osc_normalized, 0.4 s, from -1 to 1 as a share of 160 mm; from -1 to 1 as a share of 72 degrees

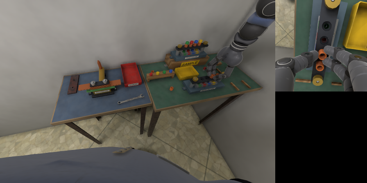R 691 -310 107, 4 0 -100, 83 55 3, 9, tips 0 -17 176, 15 15 177, -15 14 178. Base. Camera 127 14 555, 57 16 -80, 27 -96 -1

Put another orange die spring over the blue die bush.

[0.000, 0.000, 0.000, 0.000, 0.000, 0.000, 0.82, 0.000, -0.058, 0.018, 0.000, 0.042, 0.012, 0.000, 0.061, 0.018, 0.000, 0.000, 0.000]
